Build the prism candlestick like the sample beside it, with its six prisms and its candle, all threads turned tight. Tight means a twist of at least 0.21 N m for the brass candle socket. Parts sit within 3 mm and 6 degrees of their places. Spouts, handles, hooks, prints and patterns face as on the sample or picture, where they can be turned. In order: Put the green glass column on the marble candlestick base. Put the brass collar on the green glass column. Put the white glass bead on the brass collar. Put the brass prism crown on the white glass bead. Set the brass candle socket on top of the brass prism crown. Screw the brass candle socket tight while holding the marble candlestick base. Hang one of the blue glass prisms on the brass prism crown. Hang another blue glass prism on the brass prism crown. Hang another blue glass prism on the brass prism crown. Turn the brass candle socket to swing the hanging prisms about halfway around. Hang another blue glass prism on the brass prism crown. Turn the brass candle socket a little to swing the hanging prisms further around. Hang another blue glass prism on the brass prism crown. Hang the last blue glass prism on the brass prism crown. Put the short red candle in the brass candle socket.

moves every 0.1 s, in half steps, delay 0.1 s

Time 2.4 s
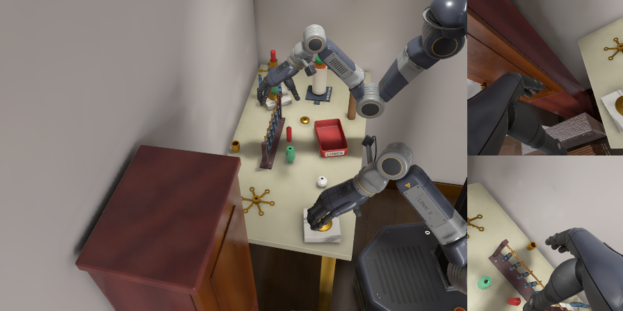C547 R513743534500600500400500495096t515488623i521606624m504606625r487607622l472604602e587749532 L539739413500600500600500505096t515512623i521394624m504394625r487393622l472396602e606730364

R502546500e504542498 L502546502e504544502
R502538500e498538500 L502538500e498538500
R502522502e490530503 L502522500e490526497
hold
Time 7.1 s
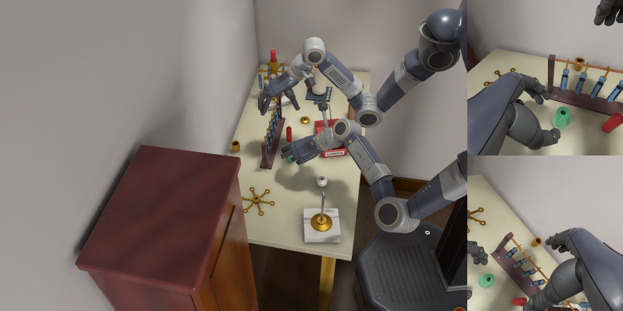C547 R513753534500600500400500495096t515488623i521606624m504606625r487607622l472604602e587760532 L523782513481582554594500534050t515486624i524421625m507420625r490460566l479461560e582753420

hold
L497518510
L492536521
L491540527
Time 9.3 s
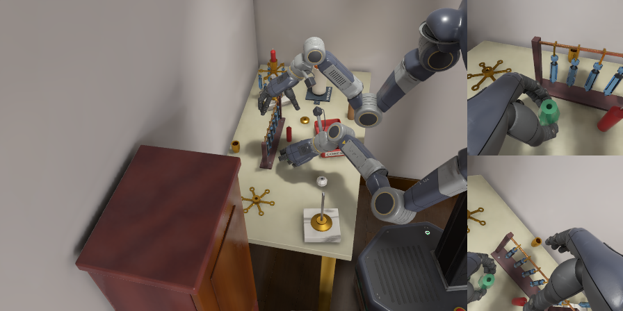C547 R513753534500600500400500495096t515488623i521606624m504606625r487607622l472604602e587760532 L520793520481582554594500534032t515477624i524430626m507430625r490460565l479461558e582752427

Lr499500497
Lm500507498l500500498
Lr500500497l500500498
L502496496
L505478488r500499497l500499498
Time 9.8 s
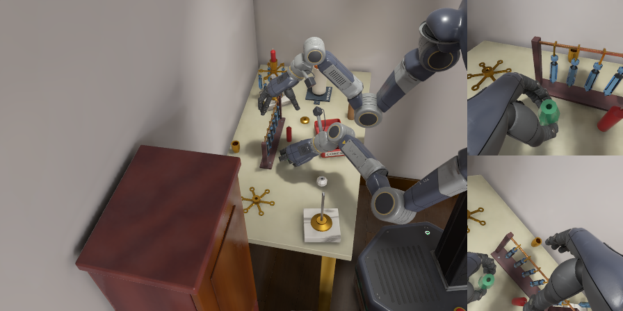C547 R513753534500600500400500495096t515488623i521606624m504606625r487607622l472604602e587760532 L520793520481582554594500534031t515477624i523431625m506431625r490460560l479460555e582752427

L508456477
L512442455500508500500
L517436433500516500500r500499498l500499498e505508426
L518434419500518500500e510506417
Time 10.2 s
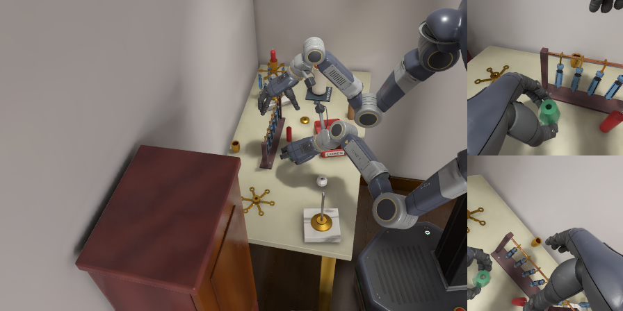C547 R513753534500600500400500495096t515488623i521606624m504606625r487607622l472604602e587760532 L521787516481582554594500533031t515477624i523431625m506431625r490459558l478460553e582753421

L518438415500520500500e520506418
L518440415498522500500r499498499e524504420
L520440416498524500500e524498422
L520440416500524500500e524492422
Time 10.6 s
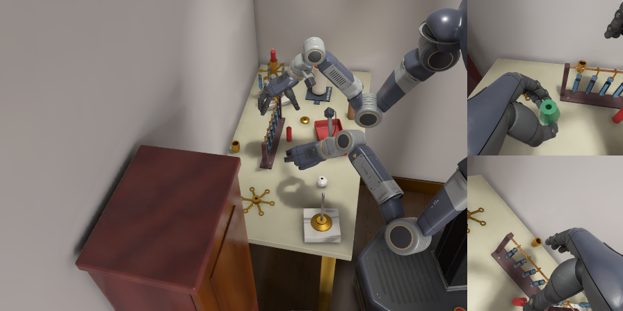C547 R513753534500600500400500495096t515488623i521606624m504606625r487607622l472604602e587760532 L525772497490582556598500518031t515477624i523431625m506431625r490458556l478459551e586755403

L521440414500524500500e524486424
L521442414500526500500e523480426
L519442413500526500500e523476428
L519444413500526500500e523472432
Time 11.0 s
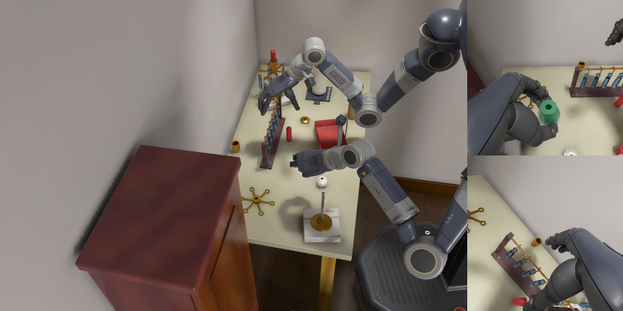C547 R513753534500600500400500495096t515488623i521606624m504606625r487607622l472604602e587760532 L530759478500582557600500499031t515477624i523431625m506431625r490457555l478459551e592752387

L521446412498526500500
L519448409500528500500
L519458413500528500500
L515482429500524500500
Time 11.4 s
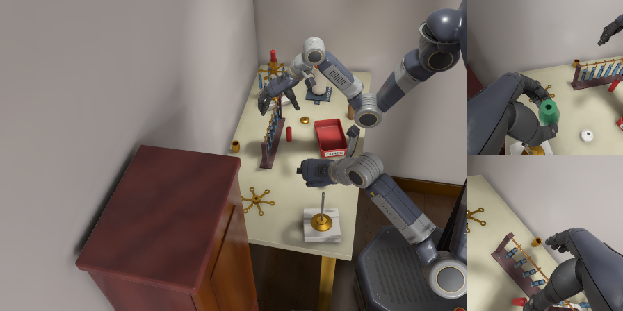C547 R513753534500600500400500495096t515488623i521606624m504606625r487607622l472604602e587760532 L535748458511582555598500479031t515477624i524431625m506431625r490457555l478459551e599747373

L513502449500518498500
L507506473500510498500
L503502492
hold
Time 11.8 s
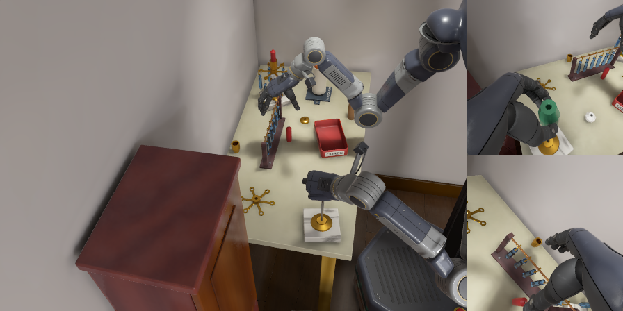C547 R513753534500600500400500495096t515488623i521606624m504606625r487607622l472604602e587760532 L537746446519582554594500466031t515477624i524431625m506431625r490457555l478459551e604746368

hold
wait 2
L502500502
hold
hold
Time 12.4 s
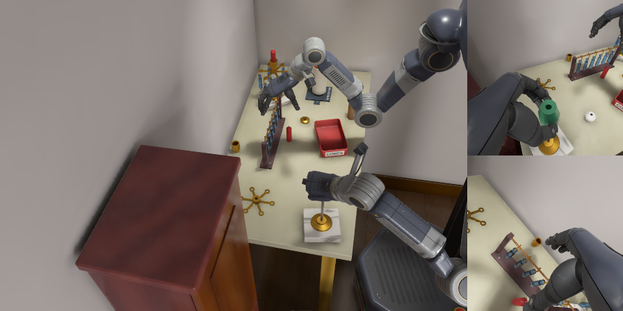C547 R513753534500600500400500495096t515488623i521606624m504606625r487607622l472604602e587760532 L537747447519582553594500466031t515477624i524431625m506431625r490457555l478459551e604746368

hold
L502502502496500502500e496492496
L502504502494500503500e495490493
L502508502
L502512502
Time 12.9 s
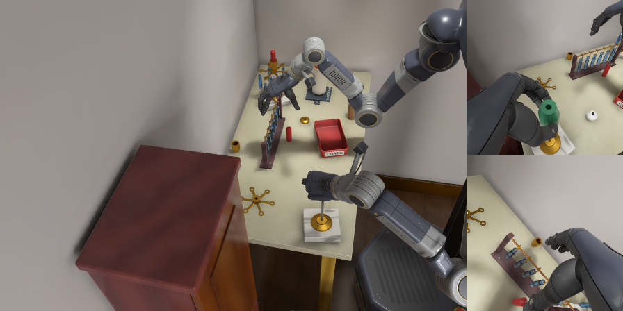C547 R513753534500600500400500495096t515488623i521606624m504606625r487607622l472604602e587760532 L537748447518584551594500466031t515477624i524431625m506431625r490457555l478459551e604745368

L502528500
L502546500
L502564500
L502576500e536532520
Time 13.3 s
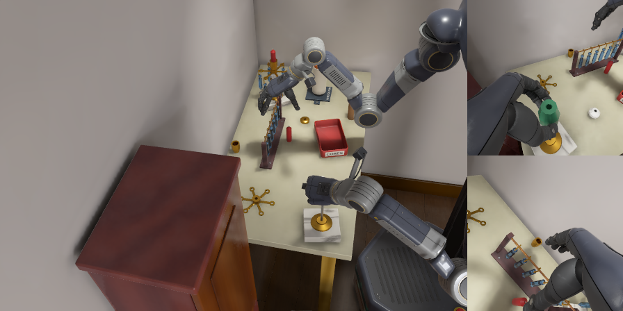C547 R513753534500600500400500495096t515488623i521606624m504606625r487607622l472604602e587760532 L537754447518584551594500466031t515477624i523431625m506431625r490457555l478459551e607749370

L504580500
L504578500
L502574500
L502564502
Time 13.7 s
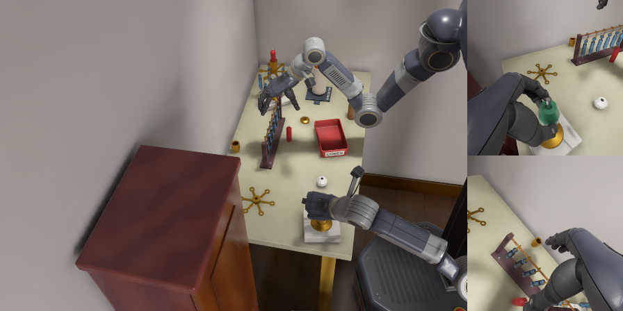C547 R513753534500600500400500495096t515488623i521606624m504606625r487607622l472604602e587760532 L537772447518584551594500466031t514477624i523431625m506431625r490457555l478459551e616757375

L502544502498500502500e513510509
L502524500
L502510500
hold
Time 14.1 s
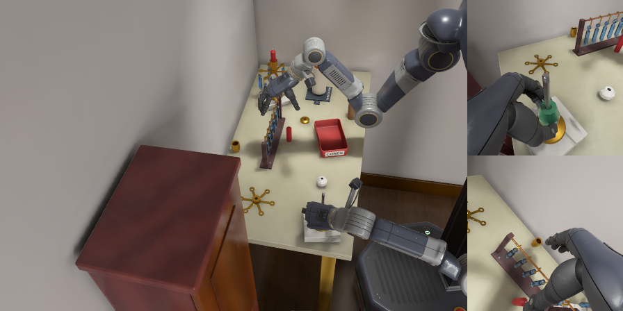C547 R513753534500600500400500495096t515488623i521606624m504606625r487607622l472604602e587760532 L537782447518584551594501466031t514477624i523431625m506431625r490457555l478459551e620760378

hold
hold
Ri501500500r500492501l500499501
Ri502500500m501500500r500462496l502480507
Rm502500500r502438471l505448498
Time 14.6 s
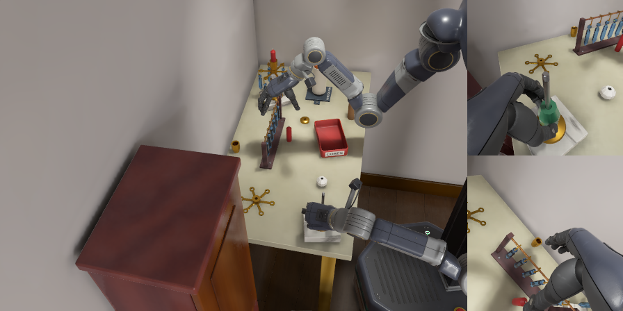C547 R513753534500600500400500495096t515488623i522605624m504606625r487601622l472603603e587760532 L537783447518584550594501466031t515477624i524431625m506431625r490457555l478459551e620760378

Ri502500500m502500500r502448450l507438471
Rr503475452l505460452
Rr501496474
Rl500501483
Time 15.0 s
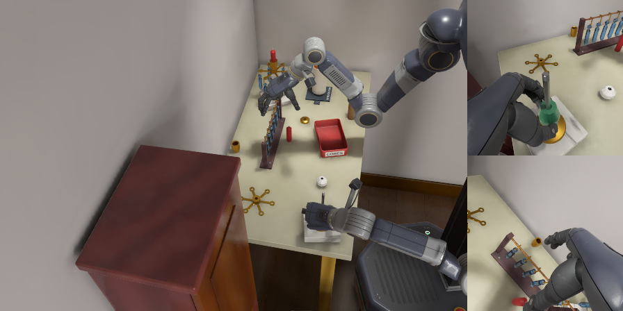C547 R513753534500600500400500495096t515488623i524605624m506606625r490540571l479537569e587760532 L537783447518585550594501466031t515477624i524431625m506431625r490457555l478459551e620760378

Rr500500498l501500498
R516494504500500498500t500508501i500489501m500492500r500500499l500501498 Lt501493499i500504499m500503499
R537484508501500492500t500512501i500485501m500488500 Lt499500500i500501500m500501500
R547480511501500490500t500513501i500487500m500488500 Lt500501500i500498500m500498500
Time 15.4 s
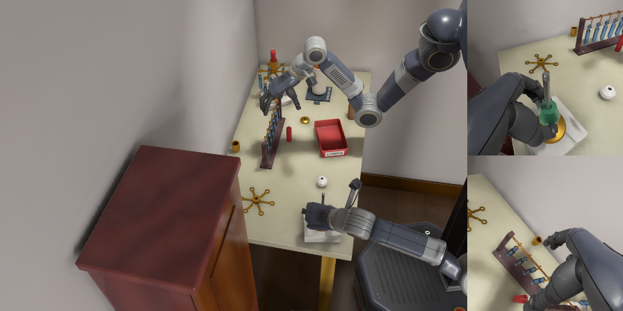C547 R515752534502600500400502495092t515493624i524598626m506602625r490540567l479539561e587760532 L537783447518585550594500466031t515477624i524431625m506431625r490457555l478459551e620760378

R541486510501498492500t500512500i500489500m500488500 Lt500503500i500497500m500497500
R533492509499498494500t500513500i500488500m500488500 Lt500503500i500496500m500496500
R529492509498498496500t500512500i500489500m500488500 Lt500504500i500495500m500495500r500501502l500501501
R529490507500498496500t500505500i500495500m500490500e505496531 Lm500496500r501504503l501502505
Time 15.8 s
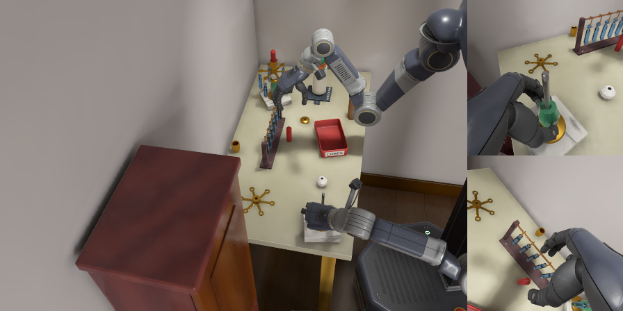C547 R524749537507600500400507494060t515509624i524582625m506585625r490540566l478539560e587760533 L537783447518585550594500466039t514481624i524427625m506427625r490457556l478459551e620760378

R527486507t500503500i500497500m500495500e516490578 Lr500501505l501502505
R537498514500496496500t500503500i500499500m500497500e535490598 L502494496t501500500r500501504l501502504
R560520528500486496500t500504500e556510562 L499478490r500500506l500500504
R566538541498476500500t500504500i500497500m500497500r500500499l501500499e569530517 L494462477
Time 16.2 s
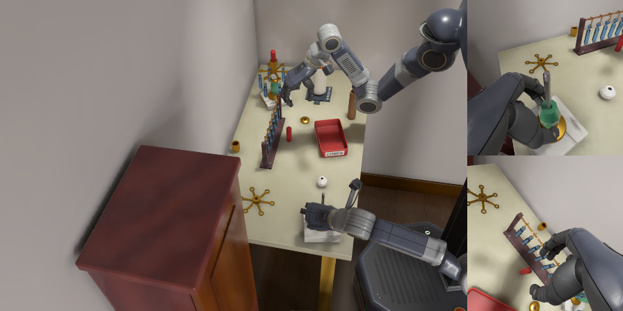C547 R531748539510599501401510491049t515514624i524578625m506578625r490540566l478539560e591758547 L537782446518584550594500466044t515483624i524424625m506424625r490459561l479461556e620760378

R547554549498470504500t500501500i500499500m500499500l501500500 L491450465r500500504l500500503
R527568553497470506500 L491446451
R511578555497472508500i500501500m500501500 L495460433
R502580557499476508500i500501500 L500478418
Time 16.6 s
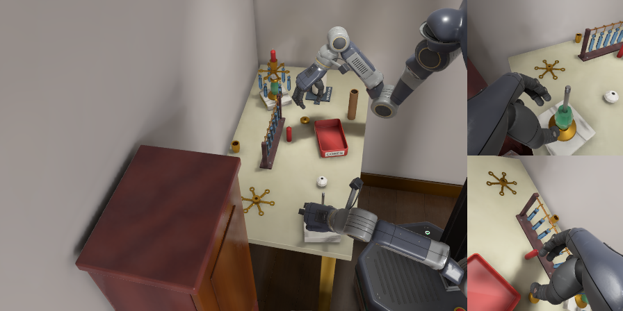C547 R540762550506600501405506469045t515516624i524576625m506577625r490540566l479539560e607766548 L535772437518585550594501466043t515482624i524424625m506424625r490460566l478461560e617756373

R498580556499480506500 L503490410e520484476
R496582556500484504500 L505494410e520482476
R496582556500486504500 L505494412
R497578550500488504500 L504494422
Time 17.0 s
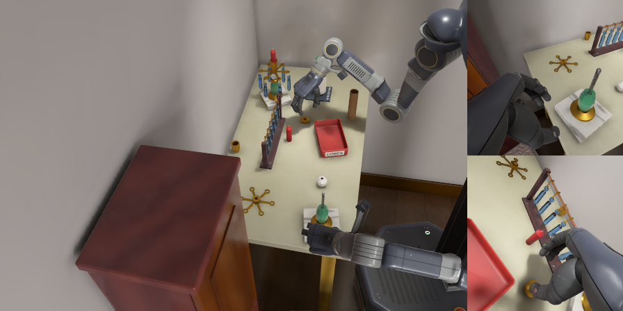C547 R539780563502600501410502456046t515516624i524577625m506577625r490540566l479539560e615769544 L535769417518585551594501466043t515482624i524424625m506424625r490460566l478461560e622752368

R498564542500490504500 L504496442
R499544530500492504500 L504498464
R500520516 L502498484
hold
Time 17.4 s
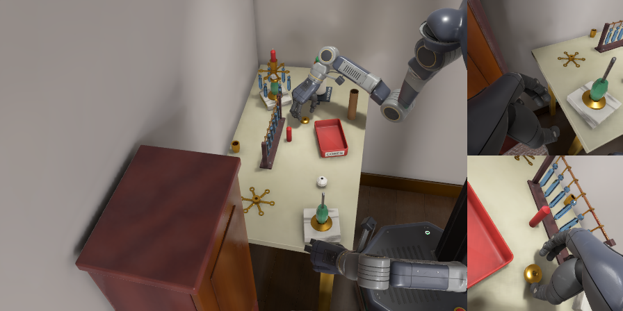C547 R538793571500600500414500450046t515516624i524577625m506577625r490540566l479539560e616769544 L536769406518584551594501466043t515482624i524424625m506424625r490460566l478461560e624750365

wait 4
R502498500
hold
hold
R502520500
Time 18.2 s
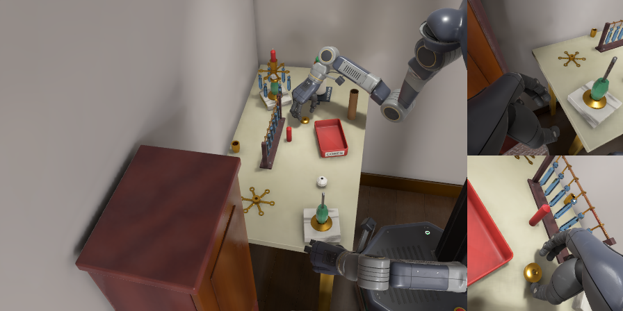C547 R538793571500600500414500450046t515516624i524577625m506577625r490540566l479539560e616769544 L535769406518584550594501466043t515482624i524424625m506424625r490460566l478461560e624750365

R502538500
R502536498
R502524500
R502512500
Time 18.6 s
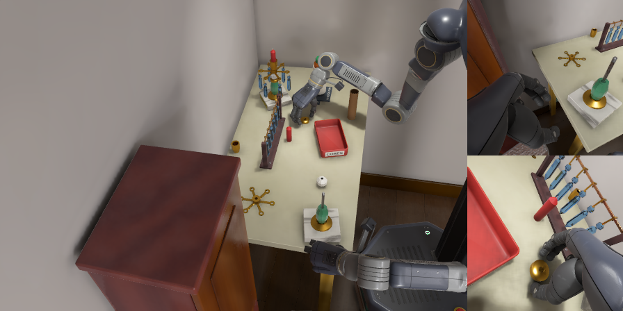C547 R538800571500600500414500450046t515516624i524577625m506577625r490540566l479539560e617769543 L535769406518584550594501466043t515482624i524424625m506424625r490460566l478461560e624750365

hold
hold
Rt500505500i500495500m500495500
hold
Rt500505500i500495500m500495500
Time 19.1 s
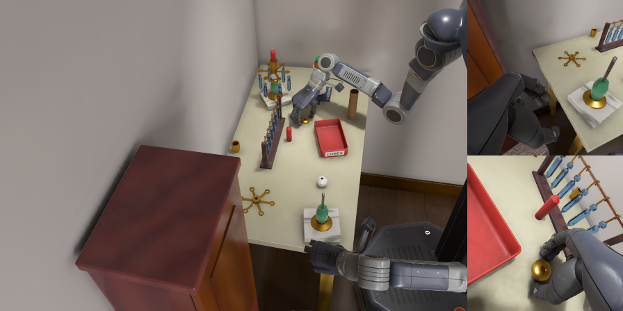C547 R538800571500600500414500450045t515516624i524576625m506576625r490540566l479539560e617770542 L535769406518584550594501466043t515482624i524424625m506424625r490460566l478461560e624750365

Rt500505500i500495500m500495500
Rt500505500i500495500m500495500
Rt500505500i500494500m500495500
Rt500506500i500494500m500495500
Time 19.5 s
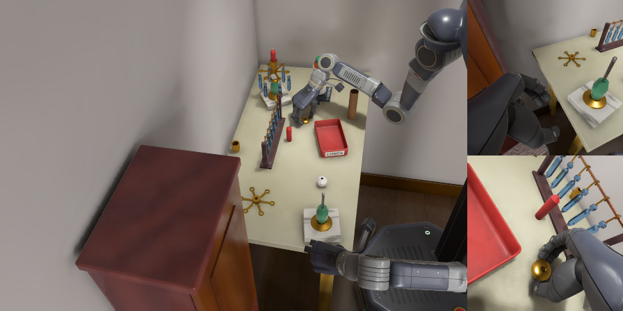C547 R539800571500600500414500450034t515520625i524569626m506569625r490540566l479539560e617770542 L535769406518584550594501466043t515482624i524424625m506424625r490460566l478461560e624750365

Rt500503500i500494500m500495500
Rt500505499i499498499m500499499
Rt500510498i499497499m500498499r500500499l500500499
Rt501514497i499496498m500496498r500500497l500500497
Rt501514497i499494498
Rt501514497i499493498m500494498r500500497l501500497
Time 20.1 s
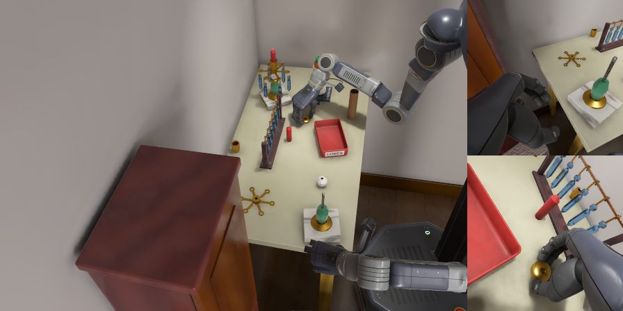C547 R539800571500600500414500450030t515522625i524566626m506566625r490540564l479540558e617770542 L535769406518584550594501466043t515482624i524424625m506424625r490460566l478461560e624750365

Rr500500497
Rl501501498
Rr500500497l500500498
hold
R500488498r500501497l500500498
R501466494500500500500
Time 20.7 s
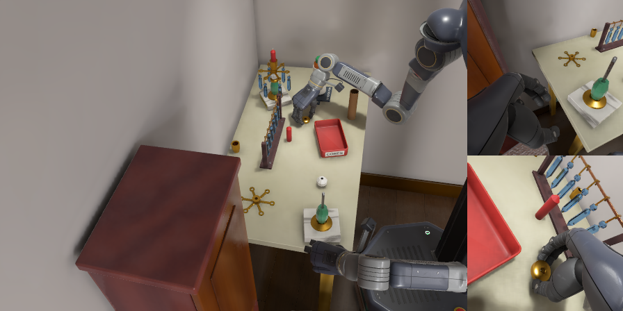C547 R539800571500600500414500450029t515522624i524566625m506566625r490540559l479540554e617770542 L535769406518584550594501466043t515482624i524424625m506424625r490460566l478461560e624750365

R498446476502498500500
R494440443504494500500t501511498i499494499m500495498r499501499l500501499
R492442419506490501500t501513498i499493499
R493446409506490501500t501513497m500494498r500501499l500501499
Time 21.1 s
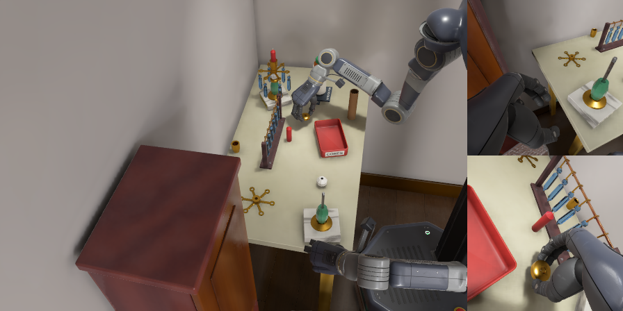C547 R537791565500600502415501448029t515522624i524566625m506566625r490541557l479540552e616770542 L535769406518585550594500466043t515482624i524424625m506424625r490460566l478461560e624750365

R493450409504490500500i499493498r500501499l500501499
R495454407502488500500
R497456407502488500500
R499456405502488500500
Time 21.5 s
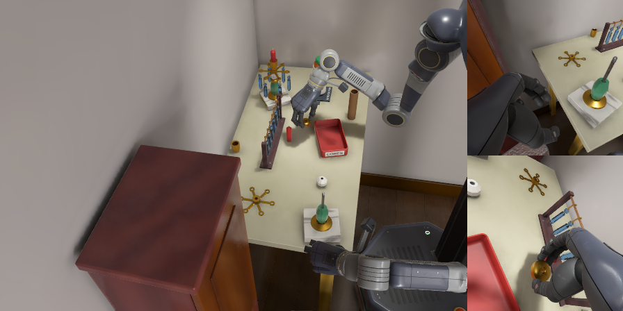C547 R536780544499600506419503441029t515522624i524566626m506566625r490542556l478542551e615770540 L535769406518584550594501466043t515482624i524424625m506424625r490460566l478461560e624750365

R501458406500488502500e479496506
R501460406498490502500e475494508
R503460406498490500500e468490503
R503460406498488500500
